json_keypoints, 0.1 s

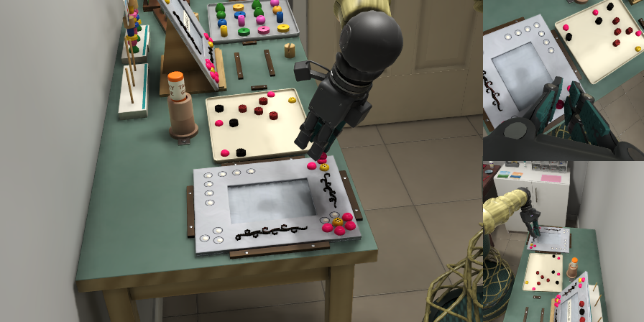R 501 134 908, 37 -21 -91, -48 -88 1, 15. Camera 409 1018 1510, 20 -79 -58, -98 -20 -6
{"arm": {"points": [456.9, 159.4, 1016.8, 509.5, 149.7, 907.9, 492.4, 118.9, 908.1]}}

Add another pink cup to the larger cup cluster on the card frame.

{"arm": {"points": [441.0, 212.7, 1012.7, 492.2, 199.1, 903.8, 475.0, 171.4, 904.0]}}
